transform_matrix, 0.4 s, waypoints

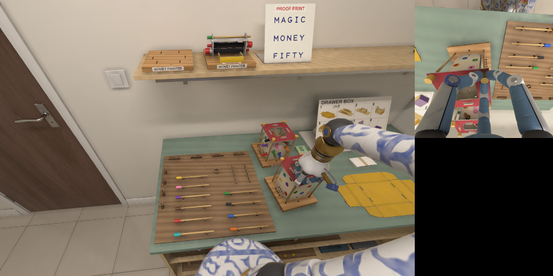R 384 -207 1000, 6 2 -100, 39 92 5, 9, tips 0 -10 145, 11 7 146, -13 8 146. Base. Head -2 43. Camera 23 149 1563, 73 -2 -68, -3 -100 0
matrix: -0.917 0.395 0.062 0.384 0.396 0.918 0.023 -0.207 -0.048 0.045 -0.998 1.000; gripper: 0.009; thumb: 0.000 -0.010 0.145; index: 0.011 0.007 0.146; middle: -0.013 0.008 0.146
base: 0.000 0.000 0.000
head: -0.029 0.753

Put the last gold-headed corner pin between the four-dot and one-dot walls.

matrix: -0.917 0.394 0.061 0.384 0.396 0.918 0.022 -0.207 -0.048 0.045 -0.998 0.993; gripper: 0.000; thumb: -0.001 -0.003 0.142; index: -0.002 0.002 0.139; middle: 0.002 0.001 0.138
head: -0.030 0.753
